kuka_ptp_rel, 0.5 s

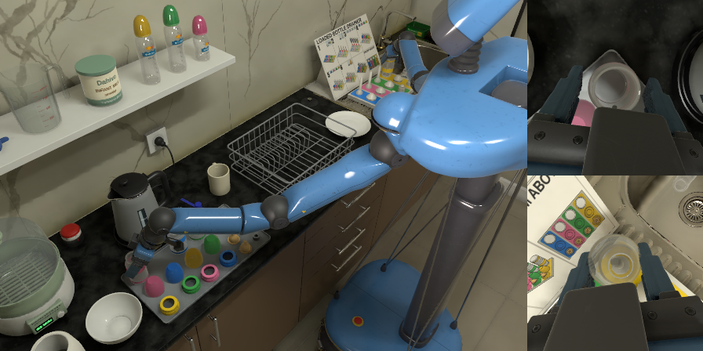R joints 47 57 46 5 -64 -7, 632 -773 105, 49 -41 -77, -64 -77 0, 53. L joints 56 55 49 9 -74 -17, 524 818 79, 40 33 -85, 64 -77 0, 74. Torso joints 590. Base. Camera -331 1143 1152, 52 -54 -66, -73 -69 -1

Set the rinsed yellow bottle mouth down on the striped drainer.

R: PTP_REL {A1 -0.03, A2 -0.07, A3 0.13, A4 -0.03, A5 -0.07, A6 0.03}
R: GRIP(66.4)
L: PTP_REL {A1 -0.15, A2 -0.30, A3 0.54, A4 -0.54, A5 -0.12, A6 0.43}
L: GRIP(43.7)
